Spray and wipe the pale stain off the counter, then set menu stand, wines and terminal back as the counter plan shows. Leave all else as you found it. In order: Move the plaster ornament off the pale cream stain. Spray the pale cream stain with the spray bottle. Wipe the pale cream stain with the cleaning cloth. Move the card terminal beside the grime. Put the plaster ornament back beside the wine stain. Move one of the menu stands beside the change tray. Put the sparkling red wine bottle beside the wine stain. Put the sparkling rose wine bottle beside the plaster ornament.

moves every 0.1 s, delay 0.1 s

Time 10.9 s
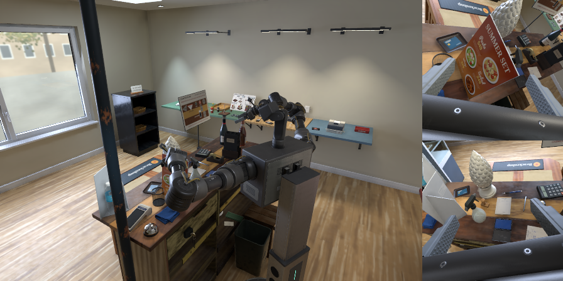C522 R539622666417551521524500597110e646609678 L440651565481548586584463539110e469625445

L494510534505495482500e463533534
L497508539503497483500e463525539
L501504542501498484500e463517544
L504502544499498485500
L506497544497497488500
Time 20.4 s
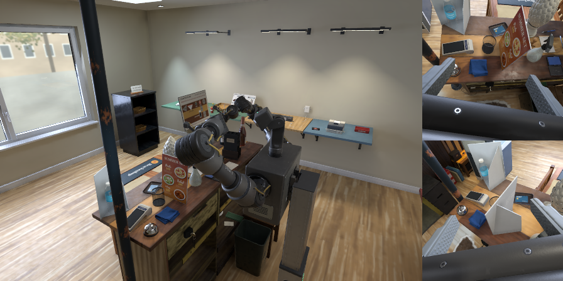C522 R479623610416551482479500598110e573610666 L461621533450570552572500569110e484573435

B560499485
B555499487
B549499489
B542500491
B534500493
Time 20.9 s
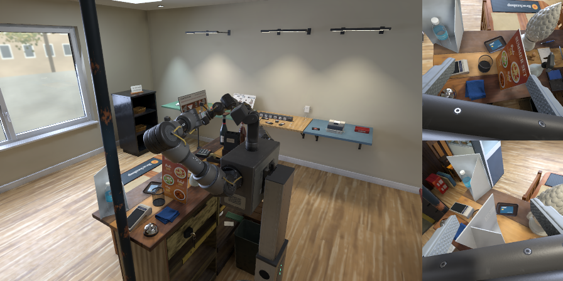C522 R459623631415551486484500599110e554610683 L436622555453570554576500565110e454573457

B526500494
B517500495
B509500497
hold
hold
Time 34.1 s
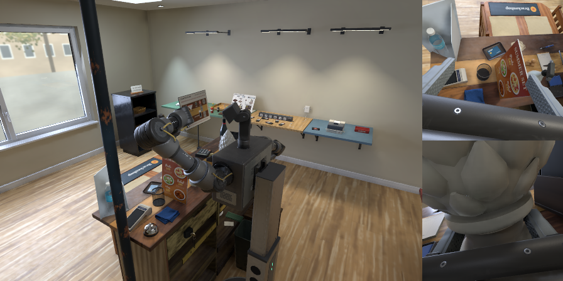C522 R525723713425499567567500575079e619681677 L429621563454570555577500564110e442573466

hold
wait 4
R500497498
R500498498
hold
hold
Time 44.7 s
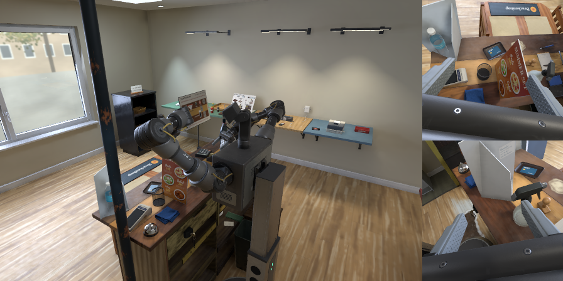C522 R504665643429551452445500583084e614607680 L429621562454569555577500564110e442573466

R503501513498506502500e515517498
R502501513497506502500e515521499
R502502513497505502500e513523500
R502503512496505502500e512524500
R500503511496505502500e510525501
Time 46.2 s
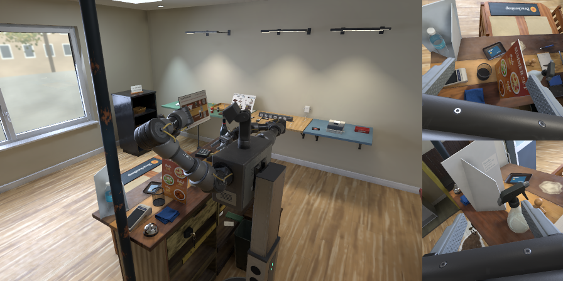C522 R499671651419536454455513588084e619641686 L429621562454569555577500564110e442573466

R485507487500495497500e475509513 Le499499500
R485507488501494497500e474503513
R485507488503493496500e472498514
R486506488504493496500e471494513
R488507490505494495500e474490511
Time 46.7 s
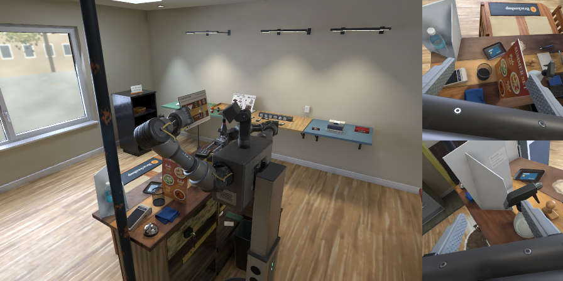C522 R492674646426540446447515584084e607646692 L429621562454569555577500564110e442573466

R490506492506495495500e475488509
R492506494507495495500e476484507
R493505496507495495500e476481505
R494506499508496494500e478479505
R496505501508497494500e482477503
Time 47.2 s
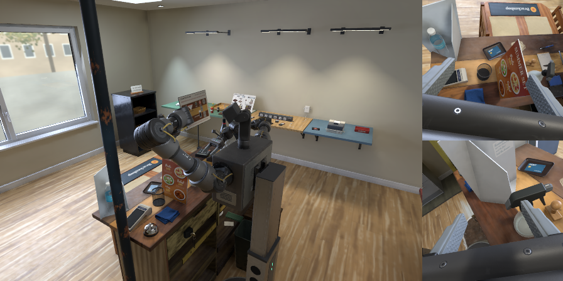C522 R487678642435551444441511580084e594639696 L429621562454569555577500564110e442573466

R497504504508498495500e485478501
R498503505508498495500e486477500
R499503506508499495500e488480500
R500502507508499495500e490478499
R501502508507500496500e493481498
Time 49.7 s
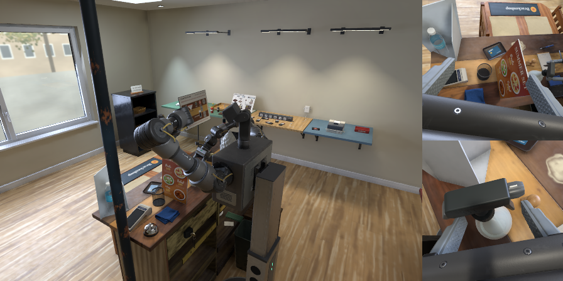C522 R464706649447573458438500579084e557628697 L429621562454569555577500564110e442573466

R491511492
R494507495
hold
R499501499
hold
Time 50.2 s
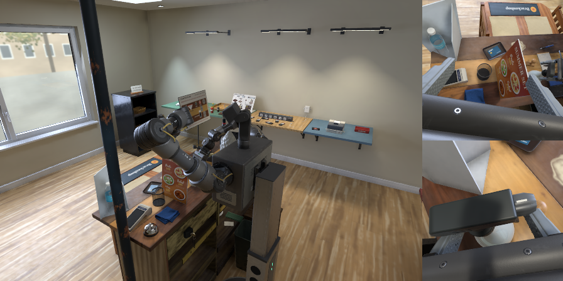C522 R460710646446573458438500579084e550631696 L429621562454569555577500564110e442573466

hold
hold
R500500500500500500476
hold
hold
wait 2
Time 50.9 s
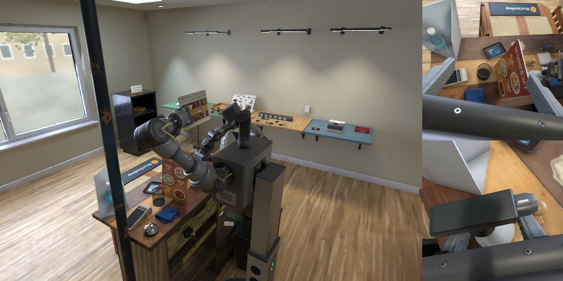C522 R460710646446573458438500579061e550631696 L429621562454569555577500564110e442573466

hold
hold
hold
R500497500
R500494500
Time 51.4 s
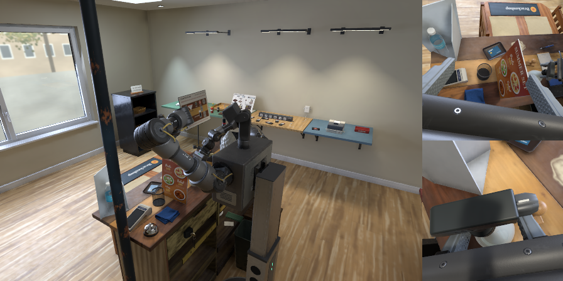C522 R460710646446573458438500579061e550631696 L429621562454569555577500564110e442573466

R500487500
R500480500
R499469500499501500500
R497462501499502500500e506477497
R493455503497503500500e506475496
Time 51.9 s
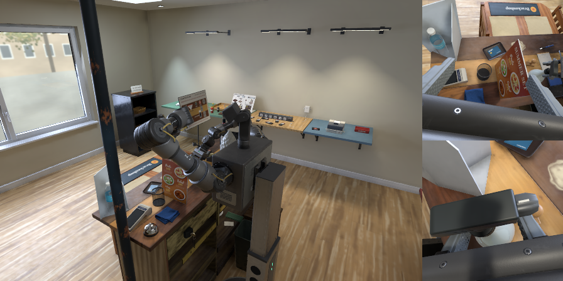C522 R460704646446573458439501579061e552628696 L429621563454570555577500564110e442573466

R488455504496504500500e503477495
R479459507494507500500
R469466510492509500500
R459477513490511500500
R451486515489512499500
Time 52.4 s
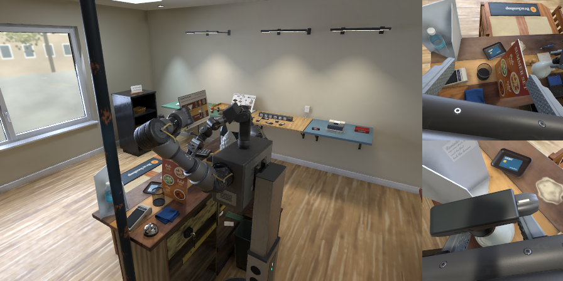C522 R452684649443570457446507584061e552618693 L429621562454569555577500564110e442574466

R444494517488514499500
R441497517487515500500e461514491
R442501513487515500500e462518490
R443502508487515501500e460518487
R445505502486516500500
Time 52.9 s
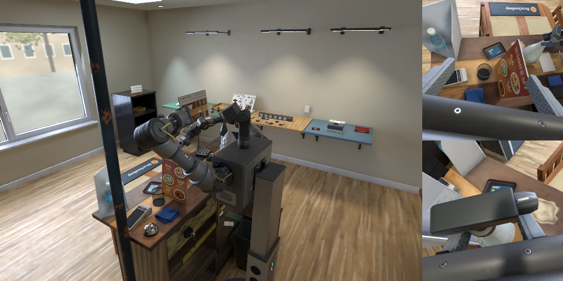C522 R426680656434562458467526591061e535623689 L429621563454570555577500564110e442573466

R446507497486516500500
R447510491486516500500
R449512486486516500500
R452513483486517500500
R457514481486517500500
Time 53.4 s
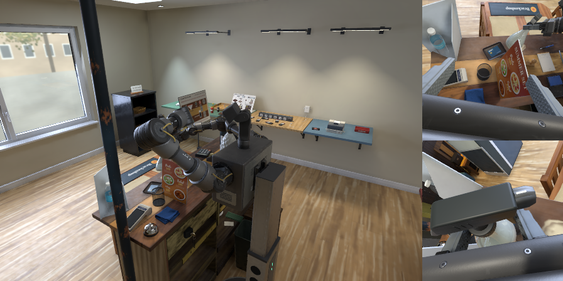C522 R399684654425554462490547587061e515635680 L429621562454570555577500564110e442573466

R465515479486516500500
R471517477486516500500
R477518474486517500500
R482519472486516500500
R485519471486516500500
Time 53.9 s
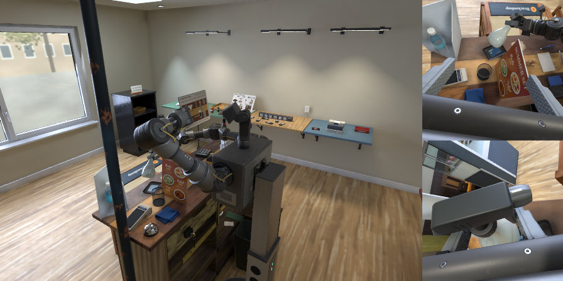C522 R382692644416547472513566574061e502648669 L429621562454570555577500564110e442573466

R487518472487515500500
R488515475488513500500
R491512481490510501500
R494509487493507501500
R497505492495505500500
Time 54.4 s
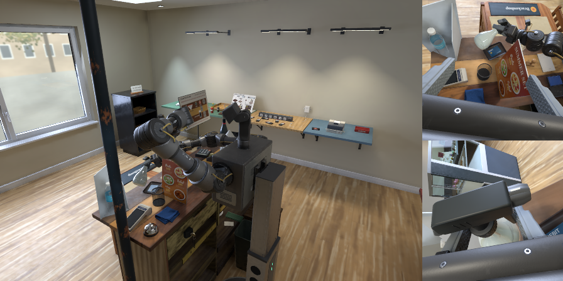C522 R376701631411543483528579554061e497659661 L428621562454570555577500564110e442573466

R499501497
hold
R501500499499500501500
hold
hold
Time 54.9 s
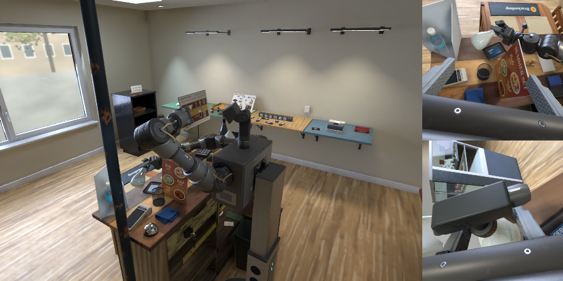C522 R375703629411543485531581549061e496661659 L429621562454570555577500564110e442573466

R500498500
R500498500499500500490
R500498500499500500490
R501499500500500501490
R501500500500500501490
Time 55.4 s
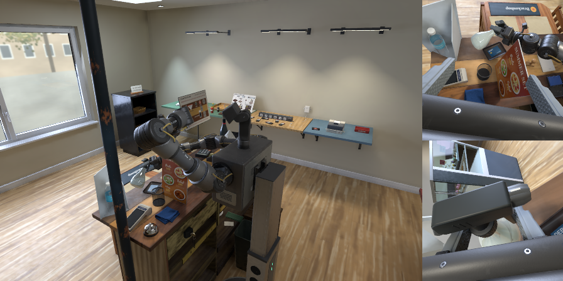C522 R374703629411543485531582549054e496661659 L429621562454570555577500564110e442573466

hold
hold
hold
hold
hold
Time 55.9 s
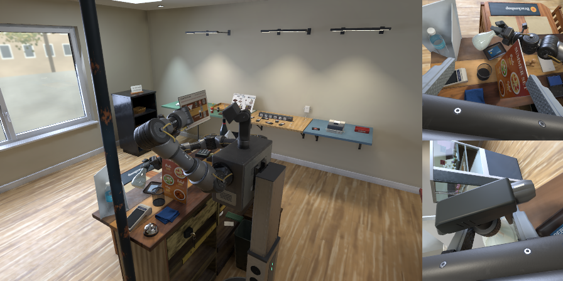C522 R374703629411542485530582549050e496661659 L429621562454570555577500564110e442573466

hold
R502496502500499500500
R503494506502497500500
R506490512504495501500
R508488517506492502500
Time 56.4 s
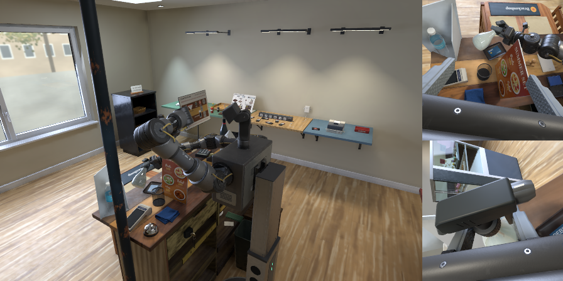C522 R375702630411543484530581551050e496660660 L428621562454570555577500564110e442573466

R511483523509489502500
R513479527511487502500e512475519
R515477530512486502500
R517477530513485502500
R522478528513485502500
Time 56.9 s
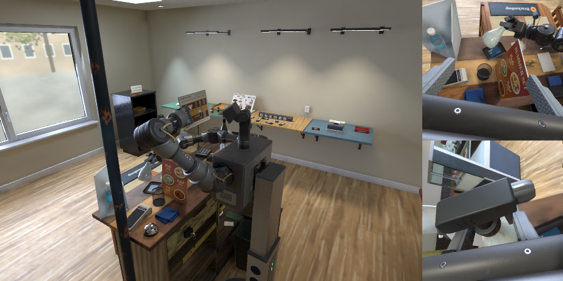C522 R380694641413543475517572567050e501651668 L429621562454570555577500564110e442573466

R527480526513485502500
R534482523513485503500
R540483521513484503500
R546485519513484502500
R549486516513484502500
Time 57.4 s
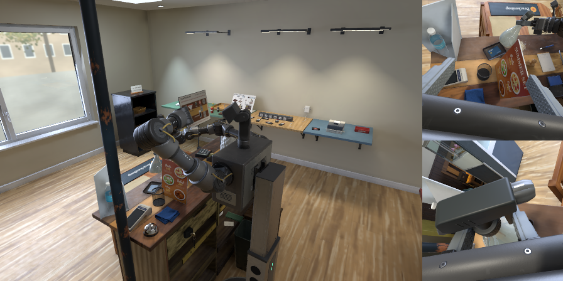C522 R394685654420548464495554584050e513640679 L428621562454570555577500564110e442573466

R551489510513485502500
R551491505512485502500
R552494497512485502500
R552496489512484501500e536478512
R552500480512485501500
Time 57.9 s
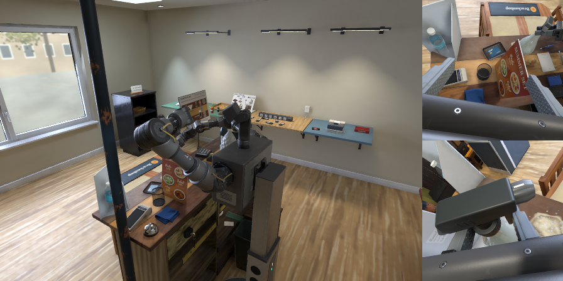C522 R418680659428554456471534589050e532630689 L429621562454570555577500564110e442573466

R552502473512485501500
R550507470512486502500
R546510471511487502500
R539518475508490501500
R530524480506492500500e510501503
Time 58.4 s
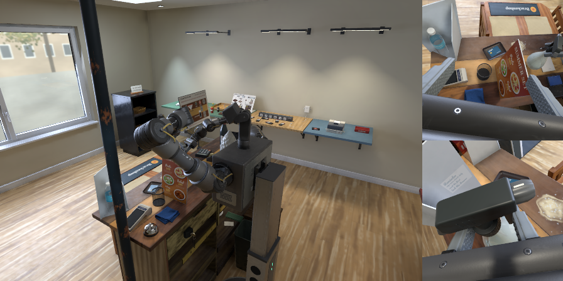C522 R442682647437561452449514585050e547623693 L429621562454569555577500564110e442574466

R519531485504495500500e501508502
R511535490502497500500
R506534494
R503529497
R502520498
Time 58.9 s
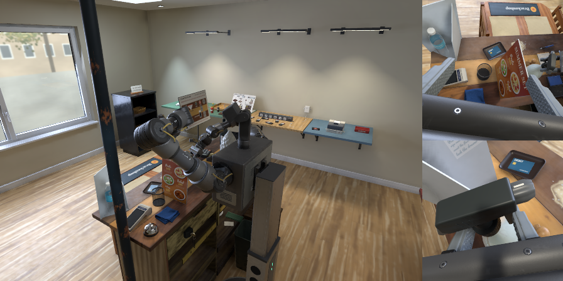C522 R452697640441564451442509581050e548628695 L429621562454570555577500564110e442573466

R502513498
R501506499
R501502499501500500500
hold
hold
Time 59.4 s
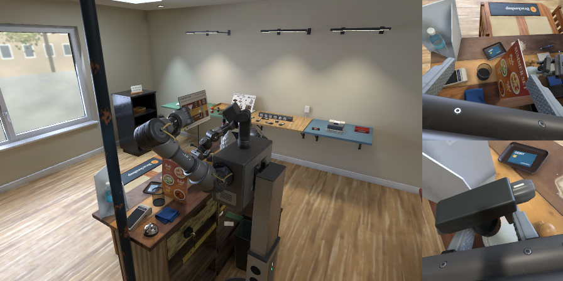C522 R452704640441564451443509581050e547633695 L429621562454569555577500564110e442573466

hold
R499500501499499499500
R499502501499497499500
R498506502499496500500
R498509502499496500500
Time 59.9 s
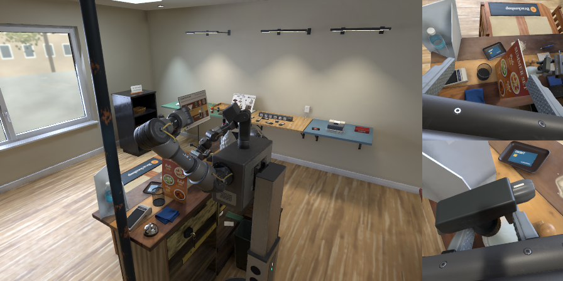C522 R452704640442564450441509580050e546633695 L429621562454569555577500564110e442573466

R499511502498496499500
R499510502498496499500
R499507501499498500500
R500504500
hold
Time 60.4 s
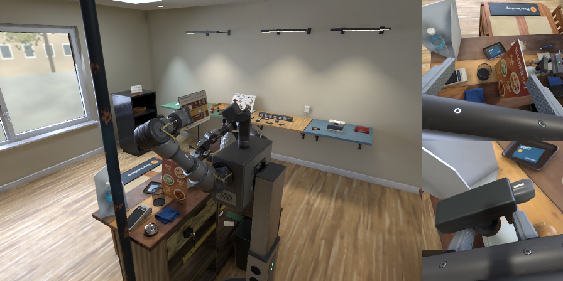C522 R451709641446564445436512576050e544636695 L429621563454570555577500564110e442573466

hold
R500501500500500499520
R500502500
R500504500
R501505499500500500500
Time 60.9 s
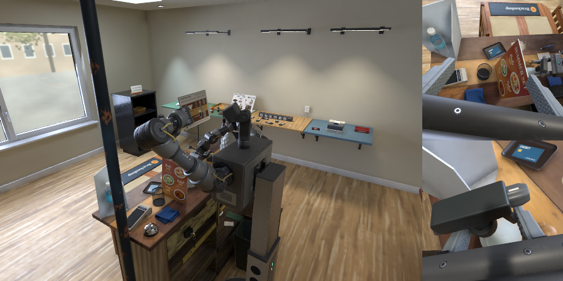C522 R451709641446564445436511576068e544636695 L429621562454569555577500564110e442573466

R500505500
R500504501500500500534
hold
R500501500
hold
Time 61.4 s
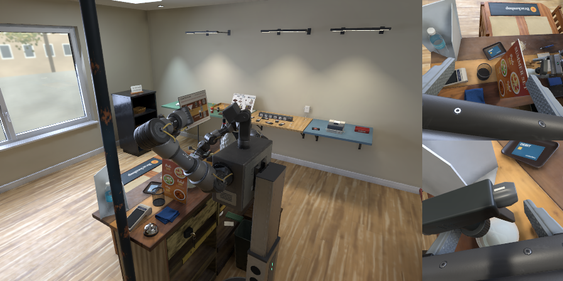C522 R451711641446564445436511576099e544638695 L429621562454569555577500564110e442573466

hold
hold
R504499503
R507498506
R513496512
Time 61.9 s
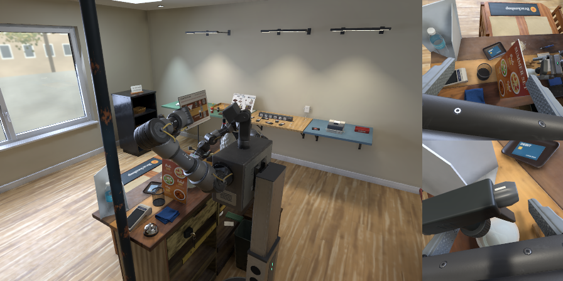C522 R451711641446564445436511576104e544638695 L429621562454569555577500564110e442573466

R518494515
R520491517500501500500e525492505
R519488516500502500500e524489504
R514482513501506500500
R509475510501509500500
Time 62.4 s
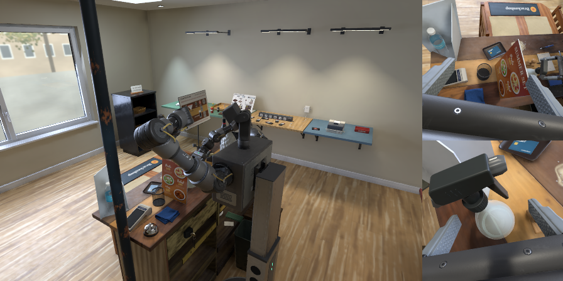C522 R459708648445564446437511577104e554635697 L429621562454569555577500564110e442574466

R506466508502513499500
R506459508502516499500
R506454508502519499500
R507453508502519499500e520472495
R506453508502519499500e515469493
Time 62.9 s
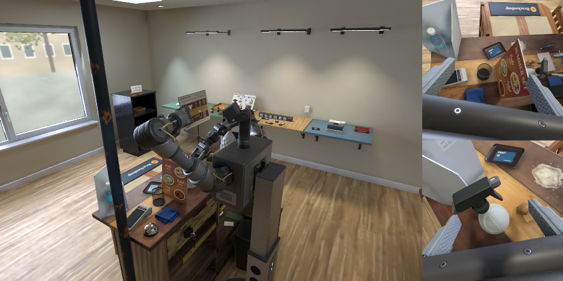C522 R463691653435565462457510590104e566626697 L429621562454570555577500564110e442573466

R506453509502519499500e514468492
R506454509502519499500e509467490
R507453509502520498500
R508453509503520498500
R508453509503519498500
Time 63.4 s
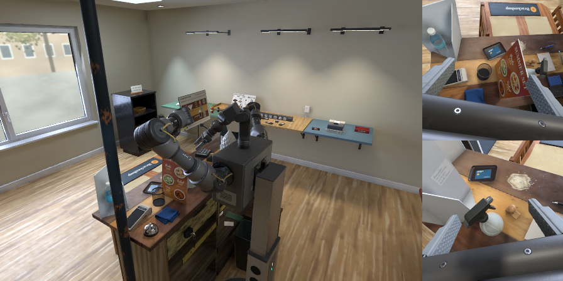C522 R466668657427567487488507599104e572611693 L429621562454570555577500564110e442573466

R508452509503519499500
R508453509502520499500e499456475
R508453509502520498500e498454472
R508454509502519498500e497456470
R507458507502517498500
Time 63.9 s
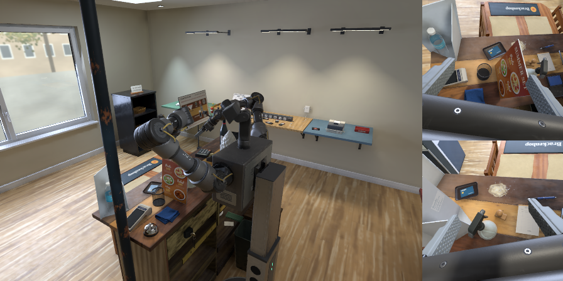C522 R470646662428569513521503598104e573591683 L429621562454570555577500564110e442574466

R506465506502514499500
R505475505502511499500
R503485504501507499500
R502493502
hold
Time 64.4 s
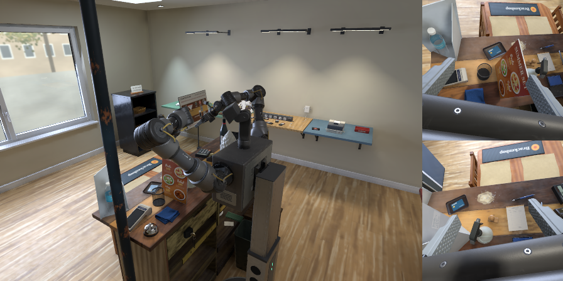C522 R473630665434569530542500591104e572578673 L429621562454569555577500564110e442573466

hold
hold
hold
B500500503
B500500512
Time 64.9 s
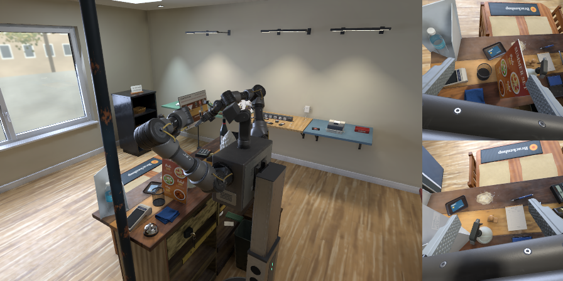C522 R473630665435569531543500590104e572578673 L429621562454569555577500564110e442573466

B500500525
R499500499 B500500538
R498499498 L499500497 B500500550
B500500560
R498499497 B500500568
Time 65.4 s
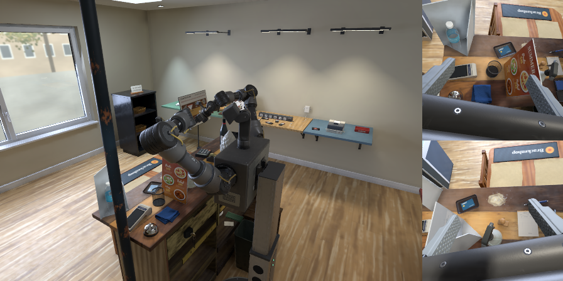C522 R458630655431569522531500595104e558578674 L427621547447570549568500573110e450573455

R499500498 L500500498 B500500574
B500500578
B500500579
B500500578
B500500574
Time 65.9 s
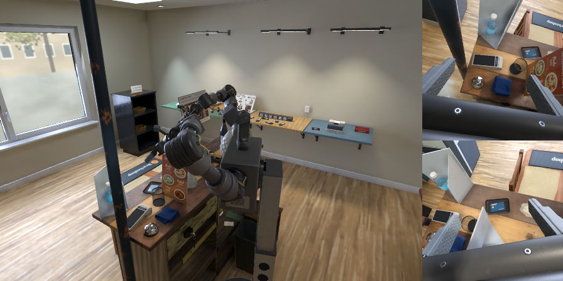C522 R430630625428569503504500600104e522577672 L430621513436569533546500589110e476574431

B500500568
B500500562
B500500551
R501500502 B500500539
L500500502 B500500526
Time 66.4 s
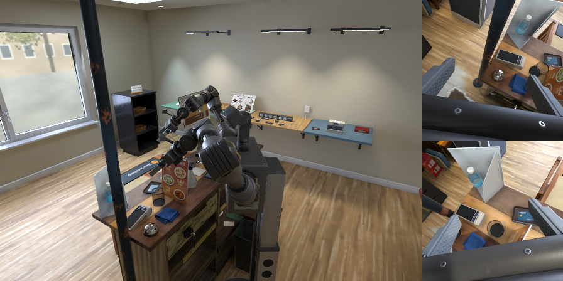C522 R414630596429569487482500598104e492577661 L439621487430569518525500597110e504574417

B500500513
R501500503 L499500503
hold
hold
hold
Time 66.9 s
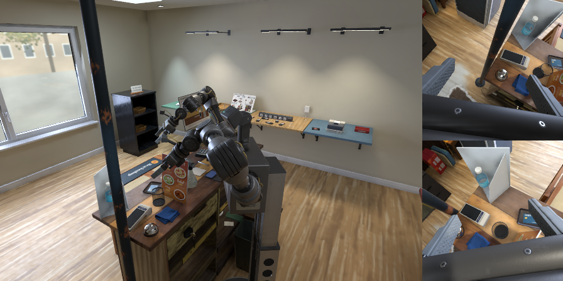C522 R413630592430569484478500598104e486578659 L440621484430569515522500598110e510573415

hold
R501505497500501500461
R501511494500503499500
R501522490500505498500
R502531485500508498500
